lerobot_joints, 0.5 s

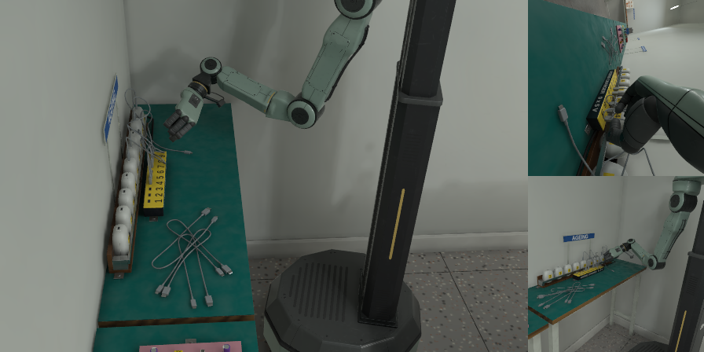R joints 16 13 93 61 -92 -124, 623 59 82, 63 31 -71, -28 95 16, 4, tips 23 39 128, 24 74 131, 8 52 89, -13 48 80. Torso joints 655. Base. Camera 91 1732 1114, 11 -82 -56, -99 -16 4
{"j1.pos": 15.8, "j2.pos": 12.7, "j3.pos": 93.2, "j4.pos": 61.2, "j5.pos": -91.8, "j6.pos": -123.6, "grip.pos": 4, "thumb_x.pos": 22.6, "thumb_y.pos": 39.3, "thumb_z.pos": 128.3, "index_x.pos": 23.7, "index_y.pos": 73.6, "index_z.pos": 130.8, "middle_x.pos": 7.8, "middle_y.pos": 52.1, "middle_z.pos": 89.5, "ring_x.pos": -13.3, "ring_y.pos": 48.3, "ring_z.pos": 80.0, "t1.pos": 655.0, "forward.pos": 0.0, "left.pos": 0.0, "turn_left.pos": 0.0}

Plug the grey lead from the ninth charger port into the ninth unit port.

{"j1.pos": 12.6, "j2.pos": 24.5, "j3.pos": 82.0, "j4.pos": 47.1, "j5.pos": -106.1, "j6.pos": -98.3, "grip.pos": 4, "thumb_x.pos": 22.5, "thumb_y.pos": 38.6, "thumb_z.pos": 128.2, "index_x.pos": 23.6, "index_y.pos": 73.3, "index_z.pos": 130.6, "middle_x.pos": 7.5, "middle_y.pos": 52.3, "middle_z.pos": 89.1, "ring_x.pos": -13.3, "ring_y.pos": 48.3, "ring_z.pos": 80.1, "t1.pos": 655.0, "forward.pos": 0.1, "left.pos": 0.0, "turn_left.pos": 0.0}
